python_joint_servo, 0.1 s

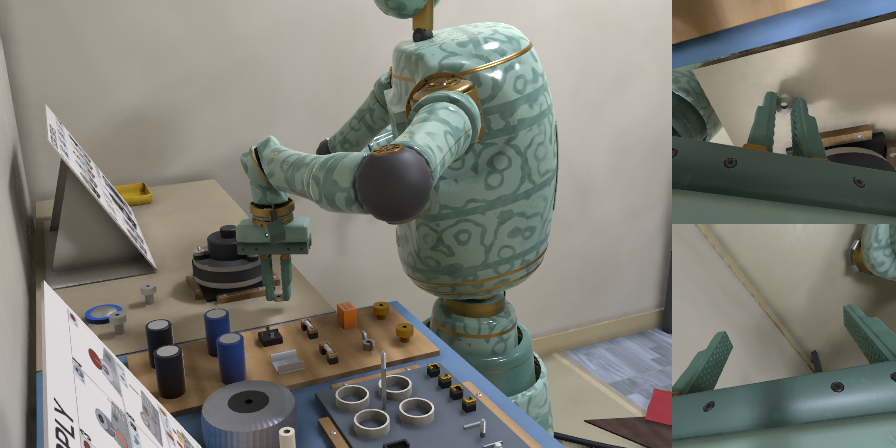R joints 57 22 123 126 83 131 -22, 34 -523 752, -2 -1 -100, 0 100 -1, 110. L joints 89 75 -88 133 113 -103 -4, 375 304 850, -1 0 -100, 100 -9 -1, 16. Torso joints 236. Base. Camera 269 1375 1328, 1 -95 -32, -100 0 -3
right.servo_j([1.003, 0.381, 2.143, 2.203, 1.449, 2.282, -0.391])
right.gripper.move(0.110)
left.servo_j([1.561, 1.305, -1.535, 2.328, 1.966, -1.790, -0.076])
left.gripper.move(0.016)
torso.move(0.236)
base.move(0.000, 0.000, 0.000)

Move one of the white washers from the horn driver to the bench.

right.servo_j([1.002, 0.381, 2.143, 2.203, 1.450, 2.281, -0.390])
left.servo_j([1.517, 1.306, -1.546, 2.325, 1.892, -1.741, -0.088])
left.gripper.move(0.000)
base.move(0.000, 0.000, 0.001)
